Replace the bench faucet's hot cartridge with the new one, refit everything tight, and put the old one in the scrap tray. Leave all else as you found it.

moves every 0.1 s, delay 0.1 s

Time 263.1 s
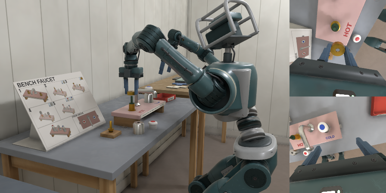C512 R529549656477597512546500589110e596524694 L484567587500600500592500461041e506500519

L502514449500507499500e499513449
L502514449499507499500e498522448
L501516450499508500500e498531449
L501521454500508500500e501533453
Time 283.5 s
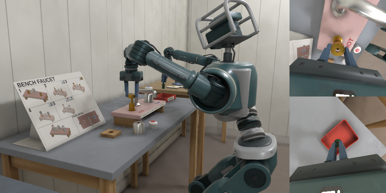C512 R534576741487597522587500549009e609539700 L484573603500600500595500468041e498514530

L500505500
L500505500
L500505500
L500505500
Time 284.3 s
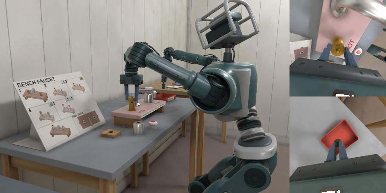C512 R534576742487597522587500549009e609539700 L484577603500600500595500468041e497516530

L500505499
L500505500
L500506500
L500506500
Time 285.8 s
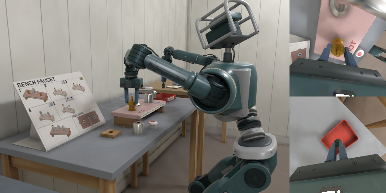C512 R534575741487597522587500549009e608539700 L484581603500600500595500468041e496517530

L500501500500523500500
L500501500501544500500
L500501500501554500500
L500501500500556500500
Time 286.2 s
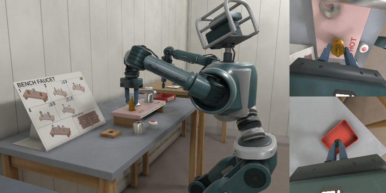C512 R534575741487597522587500549009e608539700 L484581603500600500579500439041e495519529

L500501500500555500500
L500501500501554500500
L500501500501555500500
L500501500501556500500e497507499
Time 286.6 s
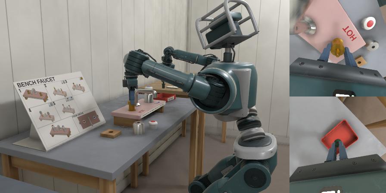C512 R534575741487597522587500549009e608539700 L484581603500600499508499400041e493524529

L500501501501556500500
L500501501501555500500
L500501501501555499500
L500501501501556499500
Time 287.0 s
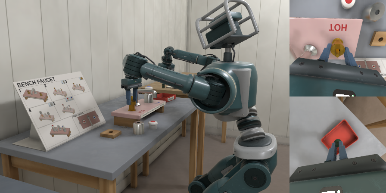C512 R534575741487597522587500549009e608539700 L484581603499600499432499427041e492527529

L500501501501556499500
L500501501501556499500e499504498
L501501501501555499500
L501501500501556499500
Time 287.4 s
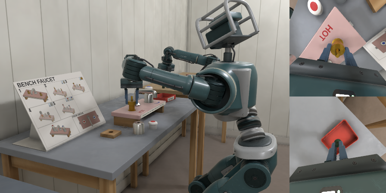C512 R534575741487597522587500549009e608539700 L484582603499600499400499502041e491530529

L501501500501556499500
L501501500501555499500
L501501500500556499500
L501501500500555500500
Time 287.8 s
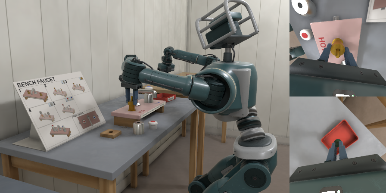C512 R534575742487597522587500549009e608539700 L484582603499600500435499576040e490533528

L501501500500556500500
L501501500500556500500e499504502
L501501500500556500500
L501501500500556500500
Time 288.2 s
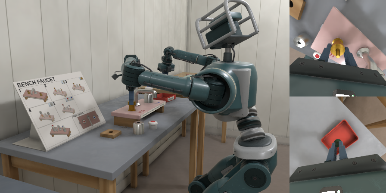C512 R534575741487597522587500549009e608539700 L484582603500600500512500599040e490536528

L501501500500556500500
L501501500500552499500
L501501500500532499500
hold
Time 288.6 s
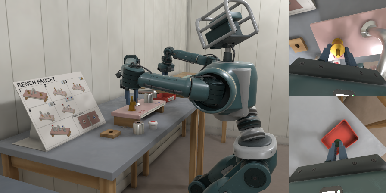C512 R534575741487597522587500549009e608539700 L484582603500600500580500559040e489538529

L501501500500502500500
hold
L500500500
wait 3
L500500500500476500510
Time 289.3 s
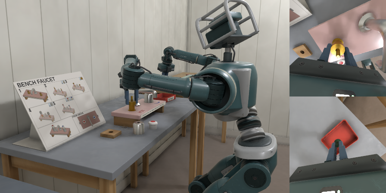C512 R534575741487597522587500549009e609539700 L484582603500600500586500550040e489538529

L501501500500453500500
L501501500500445500500
L500500499500445500500
L500499500500445500500
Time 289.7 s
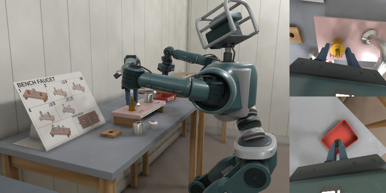C512 R534575742487597522587500549009e609539700 L484582603500600500547500589050e489537529

L500500500500445500500
L500500500500445500500e501494499
L499500500500445500500
L500500500500444500500
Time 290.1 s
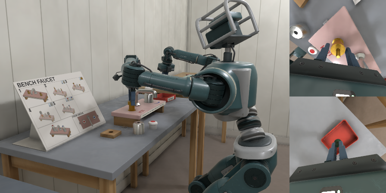C512 R534575742487597522587500549009e609539700 L484582603500600500467500594050e490536528

L500500500500444500500
L500499500500445500500
L500499500500444500500e502492500
L500500500500445500500
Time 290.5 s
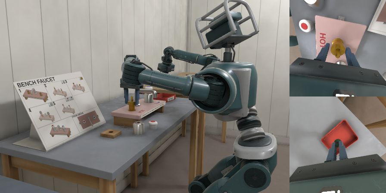C512 R534575741487597522587500549009e608539700 L484582603500600500407500538050e490534528

L500500500500446500500
L500500500500444500500
L500500500500444500500
L500500500499445500500e503490501
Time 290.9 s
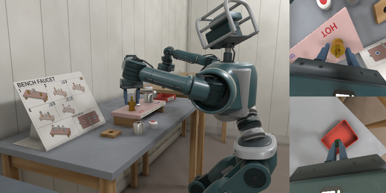C512 R534575741487597522587500549009e608539700 L484582603500600500410500457050e491531528

L500500500499445500500
L500499500500445500500
L500500500500445500500
L500500500500445500500
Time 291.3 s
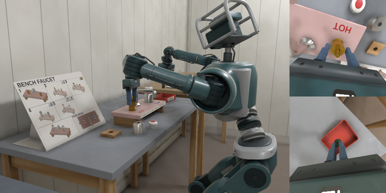C512 R534575742487597522587500549009e608539700 L484582603500600500471500404050e492527529

L500500500500444500500
L500500500500445500500
L500500500500444500500
L500500500499444500500
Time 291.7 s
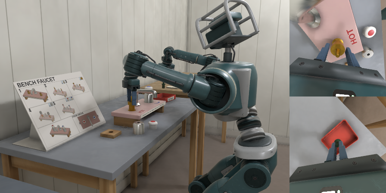C512 R534575741487597522587500549009e608539700 L484582603500600500551500414050e493524528

L501500500499453500460e504490502
L500499500500492500460
L500500500500532500460
L500501500500551499460
